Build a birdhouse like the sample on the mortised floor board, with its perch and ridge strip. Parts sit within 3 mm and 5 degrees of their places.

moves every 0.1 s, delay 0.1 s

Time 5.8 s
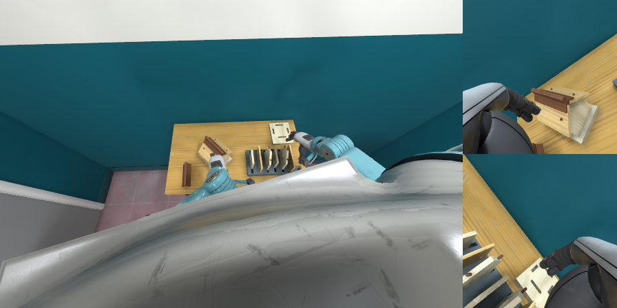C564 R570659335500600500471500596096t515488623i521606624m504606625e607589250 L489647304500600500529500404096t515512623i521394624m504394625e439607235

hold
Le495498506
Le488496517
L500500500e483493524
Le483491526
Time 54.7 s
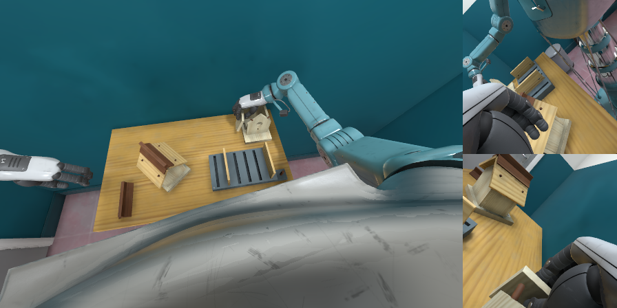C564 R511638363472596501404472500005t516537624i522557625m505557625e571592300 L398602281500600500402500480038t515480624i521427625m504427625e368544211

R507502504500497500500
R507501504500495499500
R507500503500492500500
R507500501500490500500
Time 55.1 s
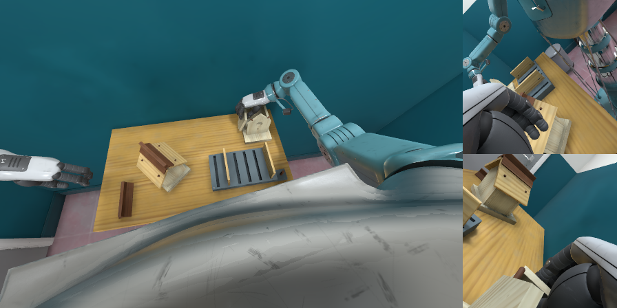C564 R514639365472596500404472494005t516537625i522557625m505557625e571589304 L398602281500600500402500480038t515480624i521427625m504427625e368544211

R508501501500491500500
R508501501500493499500
R508502501
R508503501
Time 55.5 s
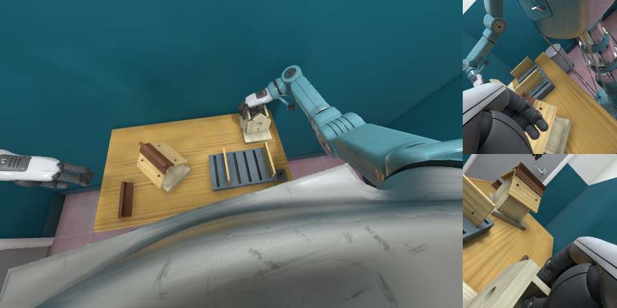C564 R517639365472596497405472483005t516537625i522557625m505557625e569586308 L398602281500600500402500480038t515480624i521427625m504427625e368544211

R508503501
R506503501
R502502500500500496500
R497501500501499492500
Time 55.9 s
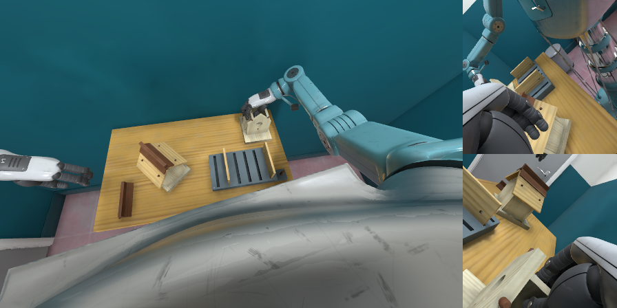C564 R520641366473596497405473483005t516537625i522557625m505557625e570586308 L398602281500600500402500480038t515480624i521427625m504427625e368544211

R491500499503500487500
R488499498503500484500
R490501497502500487500
R493502499501500493500
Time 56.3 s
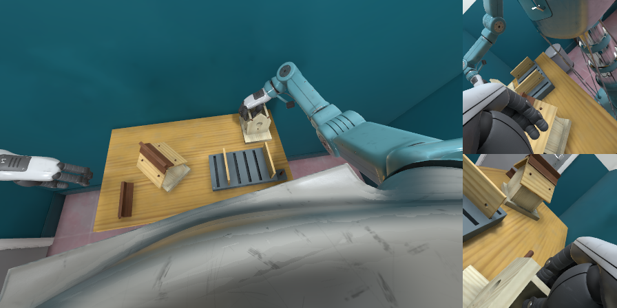C564 R517641365492600500402492482005t516537625i522557625m505557625e569586308 L398602281500600500402500480038t515480624i521427625m504427625e368544211

R497502499501500497500
hold
hold
hold
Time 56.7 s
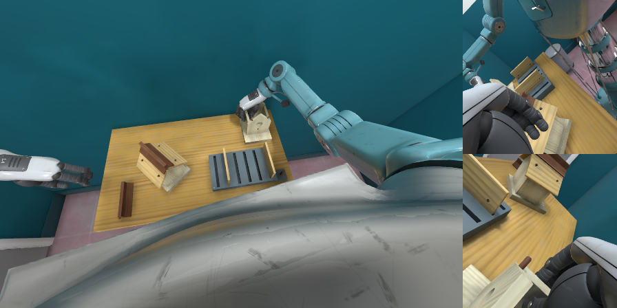C564 R516641365496600501402496482005t516537625i522557625m505557625e568586308 L398602281500600500402500480038t515480624i521427625m504427625e368544211

R499502500
R499505500500501499500
R499506500501501498500
R500505500
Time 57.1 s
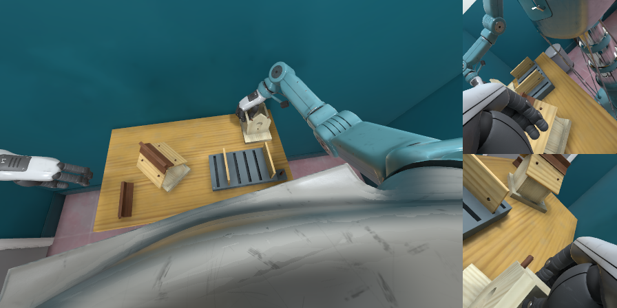C564 R516643365497600502401498483005t516537625i522557625m505557625e568587308 L398602281500600500402500480038t515480624i521427625m504427625e368544211

hold
R500501500
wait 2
R500500500t501508497i499495498m500497499
R500499500t499500500i500499500m500499500
Rt500499500i500501500m500501500
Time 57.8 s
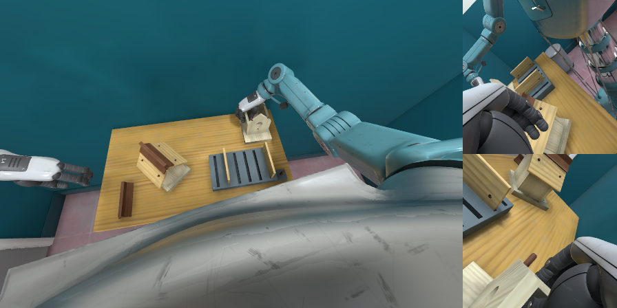C564 R516643365498600502401498483006t516536625i522557625m505558625e568587308 L398602281500600500402500480038t515480624i521427625m504427625e368544211

R500498500t500499500i500502500m500502500
R500493500t500499500i500502500m500503500
R500484500t500498500i500503500m500503500
R500470500t500493500i500506500m500506500
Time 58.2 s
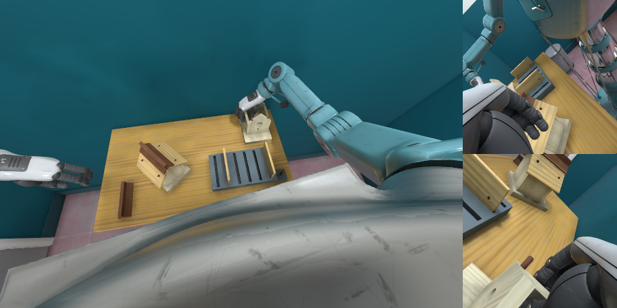C564 R516641365498600502401498483010t516534625i522559626m505560625e568587308 L398602281500600500402500480038t515480624i521427625m504427625e368544211

R500459499
R499453497i499504500
R497454493
R492466482
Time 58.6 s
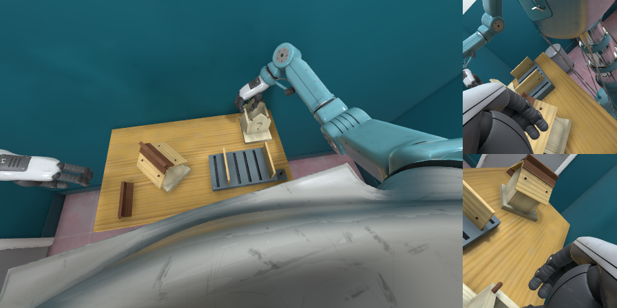C564 R516624364498600502401498483022t516528625i521565626m505565625e572585309 L398602281500600500402500480038t515480624i521427625m504427625e368544211

R488482469499500499500t500500499
R484498456
R481506450
R480510447499501500500
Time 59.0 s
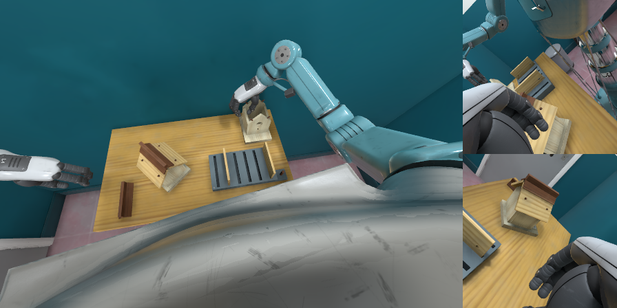C564 R511618350499600502401499483022t516528624i521565626m505565625e576587304 L398602281500600500402500480038t515480624i521427625m504427625e368544211

R480511446
R479512446498500500500
R479511447
R481512450499500500500
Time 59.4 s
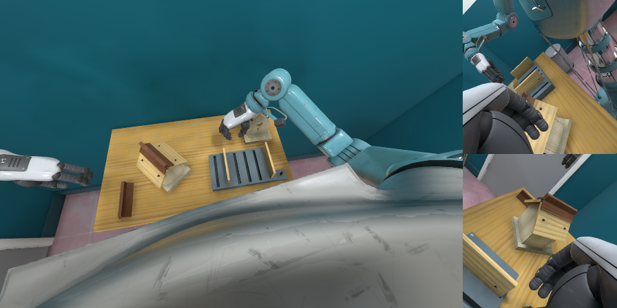C564 R502623328499600501401499484022t516528624i521565626m505565625e578595293 L398602281500600500402500480038t515480624i521427625m504427625e368544211

R483515455
R488520468
R492525480
R497528491e498506485
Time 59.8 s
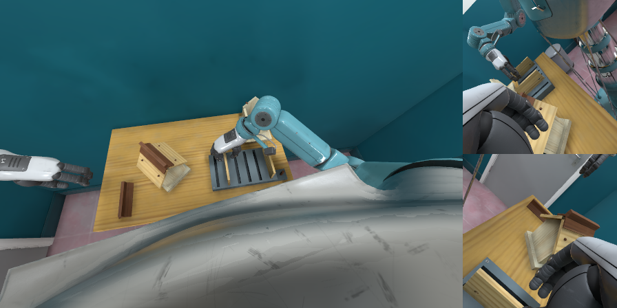C564 R496630311499600501401500484022t516528624i521565626m505565625e578600283 L398602281500600500402500480038t515480624i521427625m504427625e368544211

R499528497
R500522500
R500515500
R500508500
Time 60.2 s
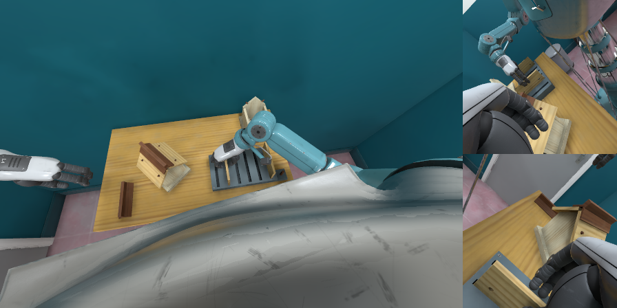C564 R495640310499600500401499484022t516528624i521565626m505565625e577602278 L398602281500600500402500480038t515480624i521427625m504427625e368544211

hold
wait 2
R501500500t499504500i500494500m499495500
R501501500
Ri500494500m500495500
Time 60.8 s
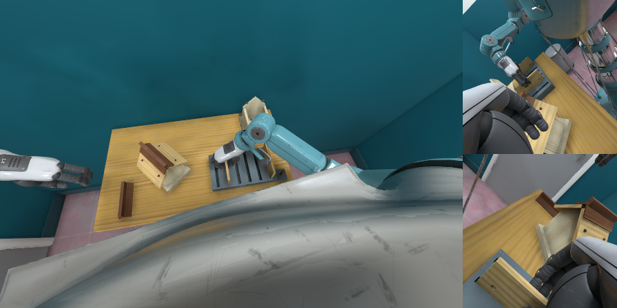C564 R495641310499600500401499484018t515530624i521563626m504563625e578602278 L398602281500600500402500480038t515480624i521427625m504427625e368544211

Rt500503501i500494500m500495500
Rt500503501i500494500m500495500
R500499500t500504500i500494500m500495500
R500495500t500506500i500494500m500495500
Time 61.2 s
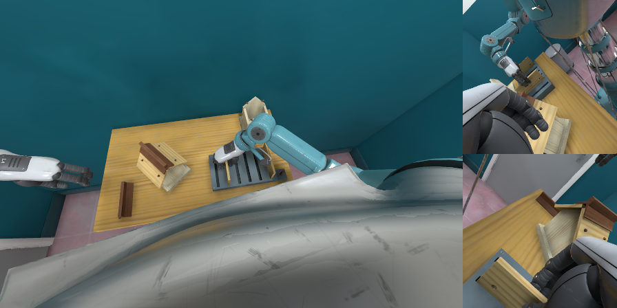C564 R495641310499600500401499484008t515533625i521556626m504557625e578602278 L398602281500600500402500480038t515480624i521427625m504427625e368544211

R500488500t500502499i500498499m500495500
R500476500t500505498i500495498m500499499
R500465501t501511496i499492497m500498498
R501456502500500499500t502517494i499489496m501497497
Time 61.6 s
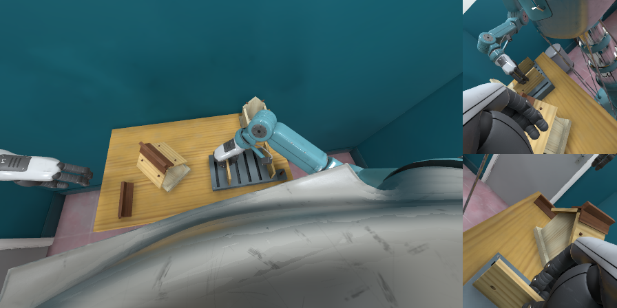C564 R495636309499600500401499484005t515534625i521553626m504554626e578602279 L398602281500600500402500480038t515480624i521427625m504427625e368544211

R504453504500500497500t502518494m501495497
R513460510500500493500e493491525
R522471517501500487500t502516495m500495498
R532484524503500481500i499489495e504478535
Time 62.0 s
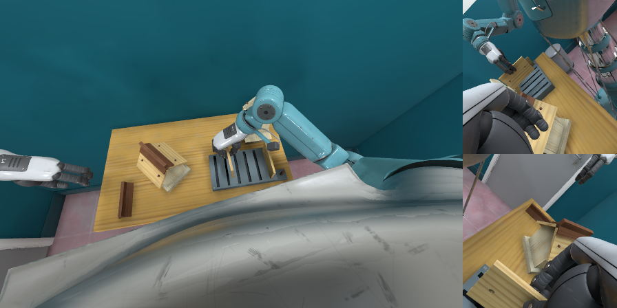C564 R499617312506600501401506484003t515536624i521553626m505555625e576597291 L398602281500600500402500480038t515480624i521427625m504427625e368544211

R539493530504499477500e516466542
R544498533504499475500e521458542
R545498533504500474500e519456538
R544499533504500474500e515456533
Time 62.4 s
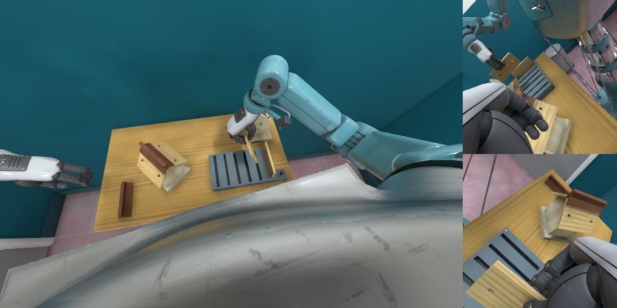C564 R514614323534594506407534484003t515536624i522553626m504555625e581586303 L398602281500600500402500480038t515480624i521427625m504427625e368544211

R542499534504500476500e510458528
R534500538503500480500e504462524
R524500542502500484500e494470521
R509500549502500491500e483481517
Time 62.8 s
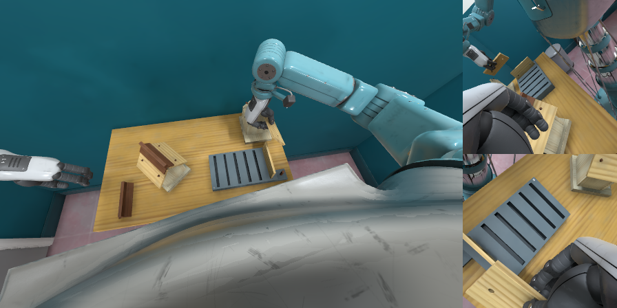C564 R534613340566575511426566487003t515536624i522553625m504555625e585566318 L398602281500600500402500480038t515480624i521427625m504427625e368544211

R497501553501499496500
R493505549
R492510541
R494516528t503516494m500494497
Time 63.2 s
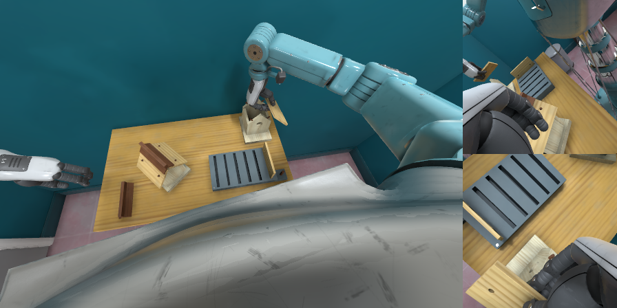C564 R534614361570570511431571487003t515536624i522553625m504555625e574563323 L398603281500600500402500480038t515480624i521427625m504427625e368544211

R496520517
R497519508
R498514504
R499508501
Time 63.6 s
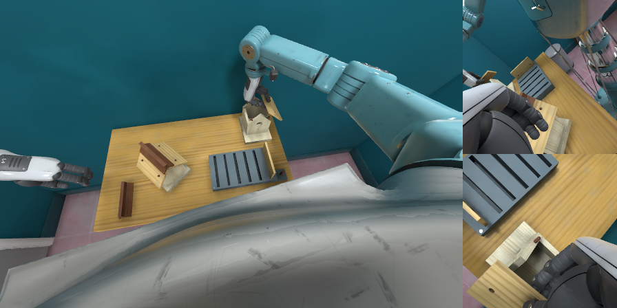C564 R533621368570570512431571487003t515536624i522553626m504555625e569565323 L398603281500600500402500480038t515480624i521427625m504427625e368544211

hold
hold
hold
R499502500503502502500
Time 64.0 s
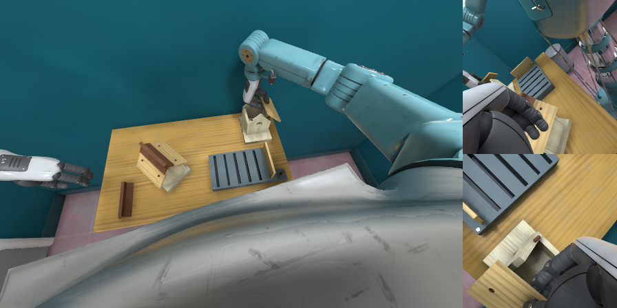C564 R533623368570570512431571487003t515536624i522553626m504555625e569565323 L398603281500600500402500480038t515480624i521427625m504427625e368544211

R498503500505503503500
R498504500504503503500
R497504500
R495504500501500501500
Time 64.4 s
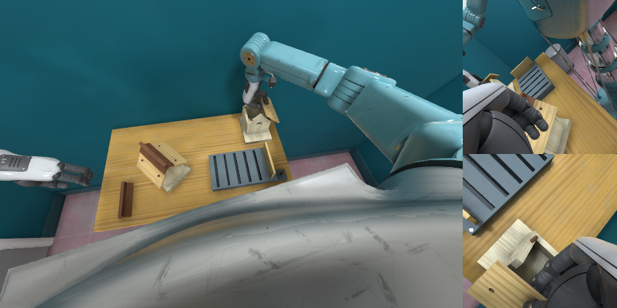C564 R532624368568572513428569493003t515536624i522553626m504555625e571566322 L398602281500600500402500480038t515480624i521427625m504427625e368544211

R495504499
R496504499
R496504499
R496504499
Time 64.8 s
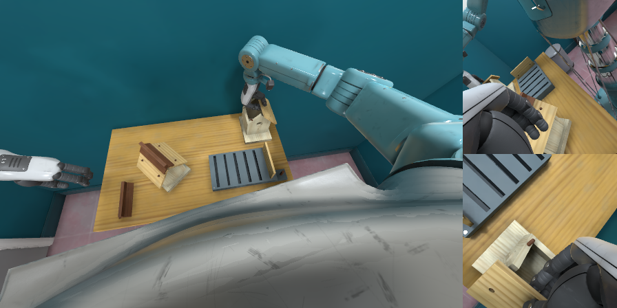C564 R530626368567572514428569494003t515536624i522553626m504555625e569567322 L398603281500600500402500480038t515480624i521427625m504427625e368544211

R497503499
R498502500
hold
hold
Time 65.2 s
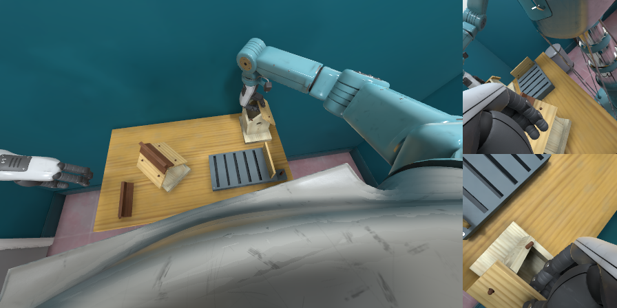C564 R529627367568572514428569494003t515535624i522552625m504554625e568567322 L398603281500600500402500480038t515480624i521427625m504427625e368544211

hold
Rt503513496i498492497m500496498
R499499500t501504499i499497499m500499499
Rt500499500i500501500m500501500
R499499500t500499500i501501500m500501500
R496496499t500499500i501502500m500502500
R493491498t500498500i500502500m500503500
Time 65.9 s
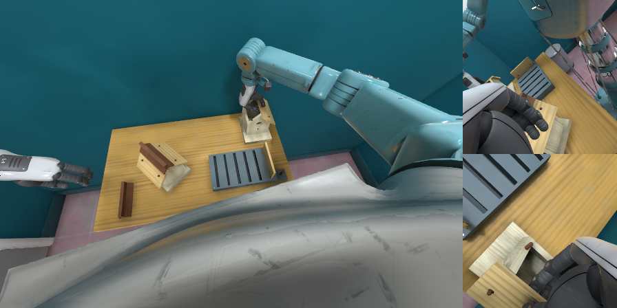C564 R529627367568572514428569494007t515533625i522554626m504555625e568567322 L398603281500600500402500480038t515480624i521427625m504427625e368544211

R491481497t500495500i500507500m500507500
R491473495501500501500t500493500i500510500m500508501
R496473486503499504500t500496500i499509500
R503481474506497508500t501500500m500504500
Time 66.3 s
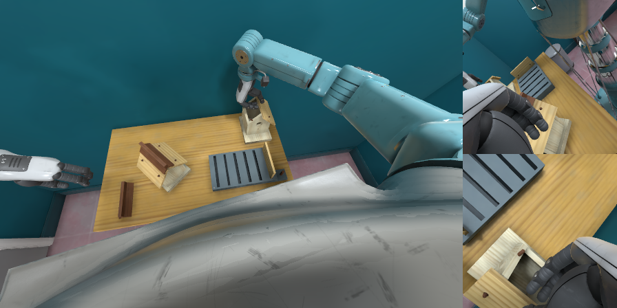C564 R525620366567573515427568494017t515529625i522560625m504562625e568565323 L398603281500600500402500480038t515480624i521427625m504427625e368544211

R510496461509495513500
R514507451511494516500e563508471
R515515445512493518500
R515517442513492519500
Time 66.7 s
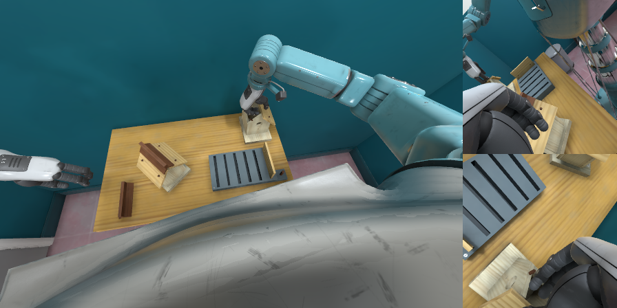C564 R528616352553580528417556497022t515528625i521565626m504565625e587567316 L398602281500600500402500480038t515480624i521427625m504427625e368544211

R515518442513492519500
R515517443513492518500
R514516446512493518500
R513516449512493517500
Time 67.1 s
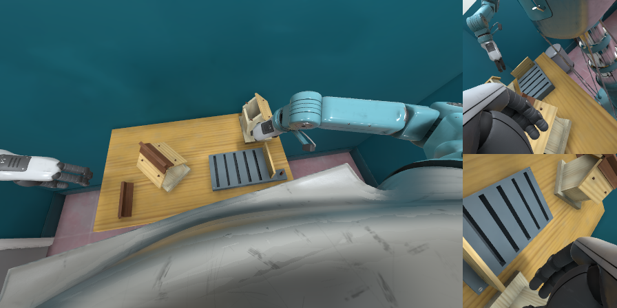C564 R533624326523583551405530495022t515528625i521565626m504566625e616563291 L398602281500600500402500480038t515480624i521427625m504427625e368544211

R512515454511493515500
R511514460510493514500
R510513464509494513500
R508518469508495511500
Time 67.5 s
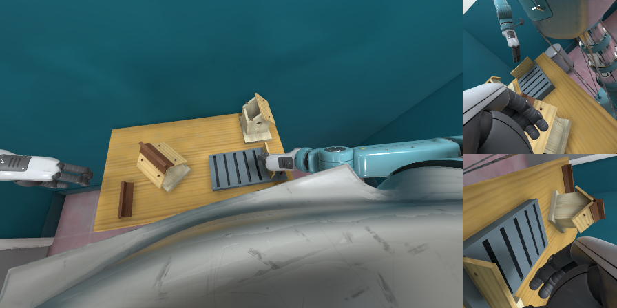C564 R537629310503578563401512490022t515528625i521565626m504566625e624557281 L398602281500600500402500480038t515480624i521427625m504427625e368544211

R506523476507496509500e504509477
R503526488504497506500
R501527499
R500522505
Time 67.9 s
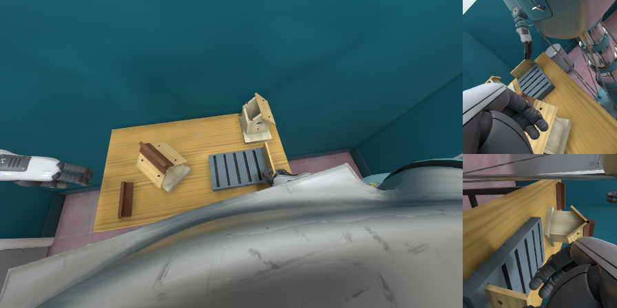C564 R539639300489571569401499485022t515528625i521565626m504566625e626562271 L398602281500600500402500480038t515480624i521427625m504427625e368544211

R499516505
R500508503
R500503501
hold
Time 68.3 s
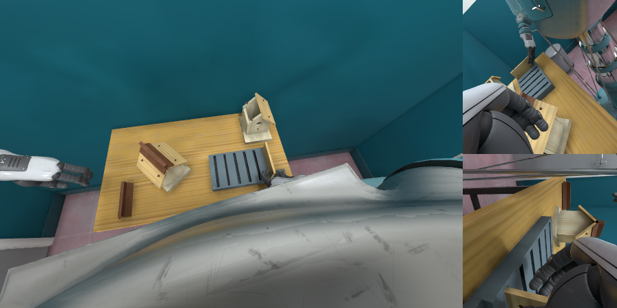C564 R539645302489571570401499485022t515528625i521565626m504566625e624565269 L398602281500600500402500480038t515480624i521427625m504427625e368544211

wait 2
R500500501t500506500i500495500m500496500
R500500502501499500500i500494500m500495500
Rt500506500i500494500m500495500
R500500500500500500500t500505500i500494500m500495500
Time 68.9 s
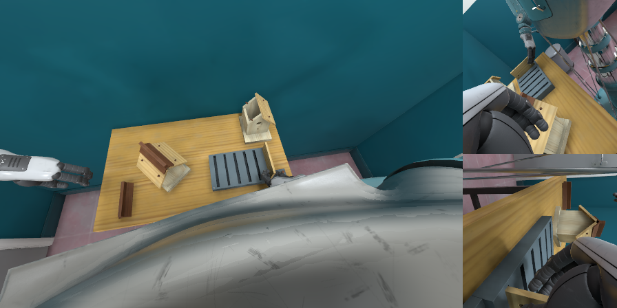C564 R539645302488570570401499484013t516533625i521561626m504562625e624565270 L398602281500600500402500480038t515480624i521427625m504427625e368544211

Rt499505500i500494500m500495500
Rt499505500i500494500m500495500
Rt500500499i500498499m500495500
Rt500505498i500496498m500499499
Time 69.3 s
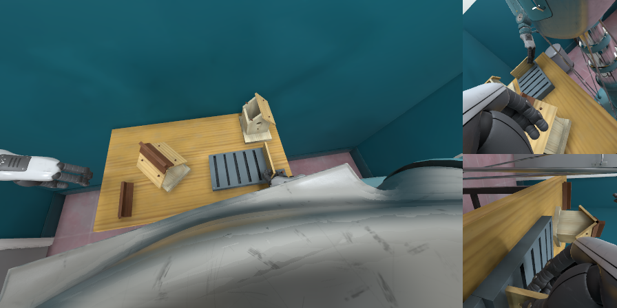C564 R539645302488571570401499484005t515536625i521556626m504557626e624565270 L398602281500600500402500480038t515480624i521427625m504427625e368544211

Rt501511496i499493497m500498498
Rt501518494i499490496m501498498
Rt502518494i499489496m501496498
hold
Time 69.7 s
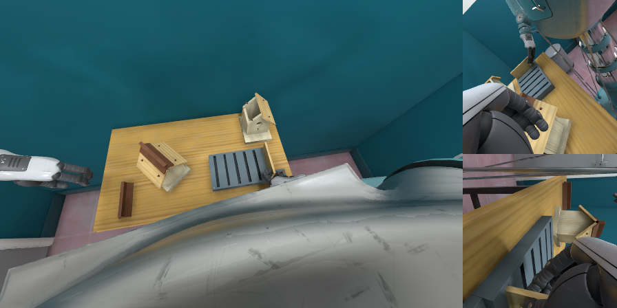C564 R539645302488571570401499484003t515538624i521555625m504557625e624565270 L398602281500600500402500480038t515480624i521427625m504427625e368544211

R501499500i499488496m500495498
R501497500
R500494500
R500491499
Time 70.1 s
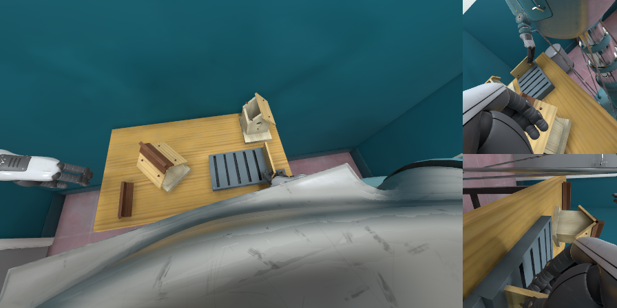C564 R539644302488571570401499484003t515538624i521555626m504557625e625564270 L398602281500600500402500480038t515480624i521427625m504427625e368544211

R500488499
R500486500
R499483501500500501500
R498480502500500503500
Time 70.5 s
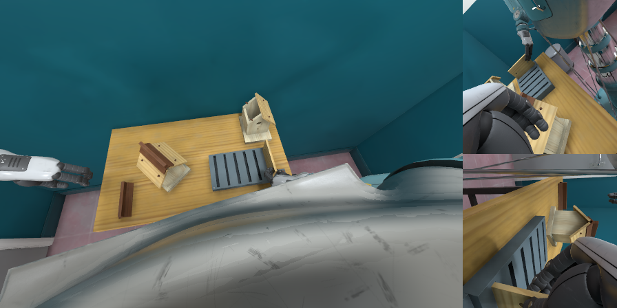C564 R539638302488571570401499484003t515538624i521555626m504557625e626560272 L398602281500600500402500480038t515480624i521427625m504427625e368544211

R495480506499500509500
R491482511498500515500
R488485514497499520500
R487487516497499522500
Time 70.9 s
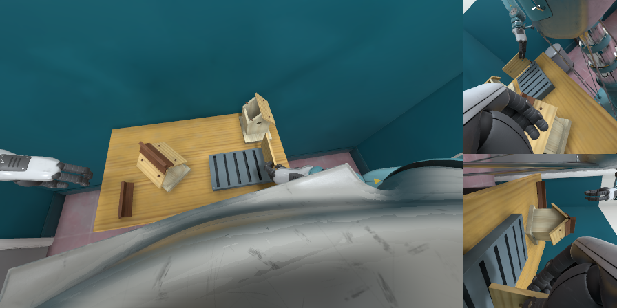C564 R536631305477569568403484484003t515538624i521555626m504557625e627556273 L398602281500600500402500480038t515480624i521427625m504427625e368544211

R487489516496500524500e496507507
R484487518495500527500e493511512
R482486520495499528500
R483488522495498525500
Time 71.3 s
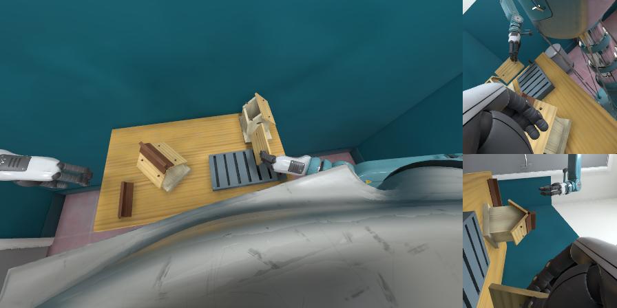C564 R529626313454561564415450486003t515538624i521555626m504557625e626559275 L398602281500600500402500480038t515480624i521427625m504427625e368544211

R486491524496499520500
R489494528498500512500
R492497531499500506500
R494500533
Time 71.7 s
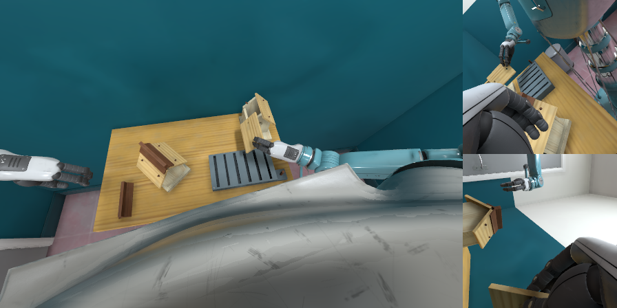C564 R523622323439550561429430487003t515538624i521555626m504557625e621567279 L398602281500600500402500480038t515480624i521427625m504427625e368544211

R495501534
R495501535
R496501535
R496501534e487502521
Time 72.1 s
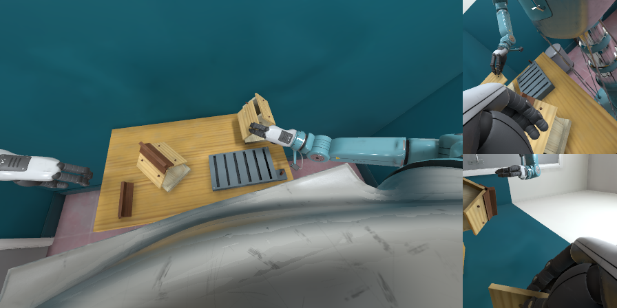C564 R521622338438550561430429487003t515538624i521555626m504557625e617570284 L398602281500600500402500480038t515480624i521427625m504427625e368544211

R497502530e488498523
R499503525e489497520
R502505517e492498513
R504504509e496498507
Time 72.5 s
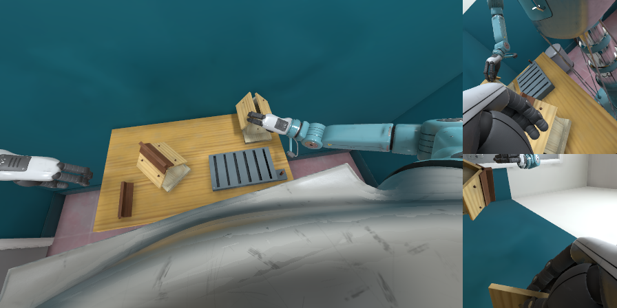C564 R520624350438550561430429487003t515538624i521555626m504557625e611570294 L398602281500600500402500480038t515480624i521427625m504427625e368544211

R503504503e498499503
hold
hold
hold
R501501500502499504500
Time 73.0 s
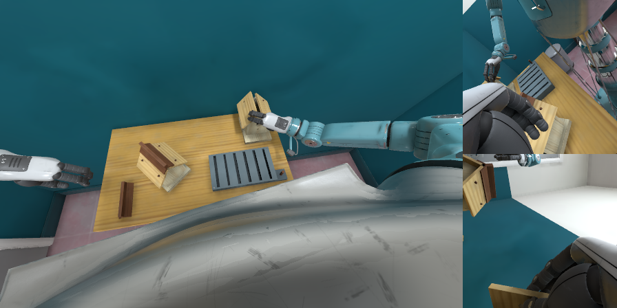C564 R521625351439550561430430488003t515538624i521555626m504557625e610570295 L398603281500600500402500480038t515480624i521427625m504427625e368544211

R501503501503498508500
R502505501503498507500e490507507
R504505501502498505500
R505504502
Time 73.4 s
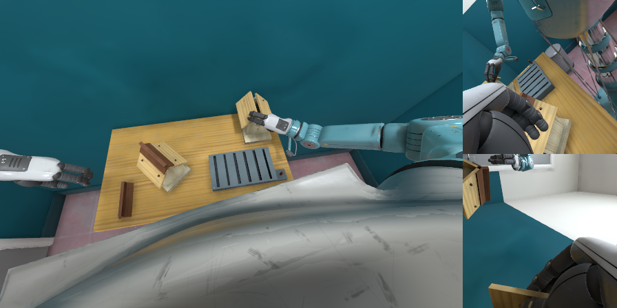C564 R521626351434543561436425484003t515538624i521555626m504557625e608572296 L398603281500600500402500480038t515480624i521427625m504427625e368544211

R504505500
R503503500
R502502500
hold
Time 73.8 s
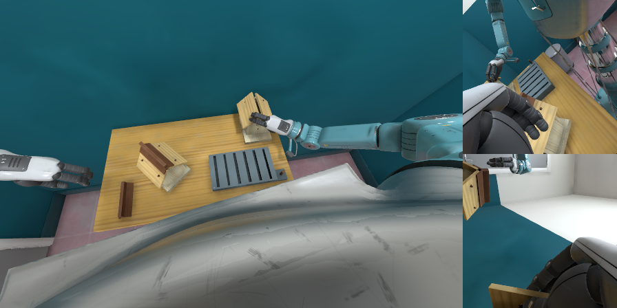C564 R523627351432541561438424483003t515538624i521556626m504557625e606573297 L398602281500600500402500480038t515480624i521427625m504427625e368544211

Rt502515495
R501501501
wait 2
R501501500
R500500500
R498498499
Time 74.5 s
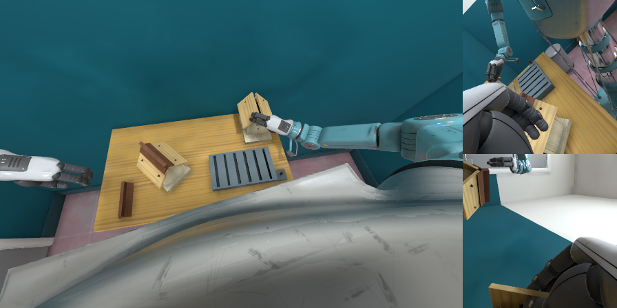C564 R523627351432541561438424483003t515539624i521556626m504557625e606573297 L398602281500600500402500480038t515480624i521427625m504427625e368544211

R495495499
R494493499
R495494500
hold
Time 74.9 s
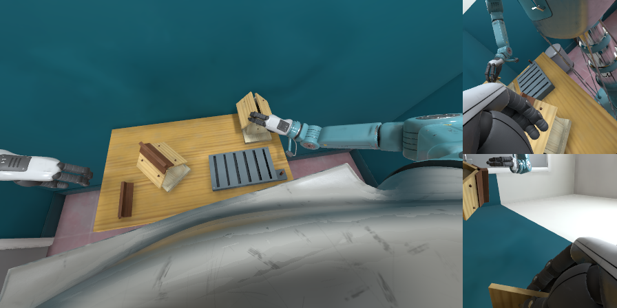C564 R521626351432542561438424483003t515538624i521556626m504557625e607572297 L398602281500600500402500480038t515480624i521427625m504427625e368544211

hold
hold
R501501500501499500500
R503503500502498501500
R504504500
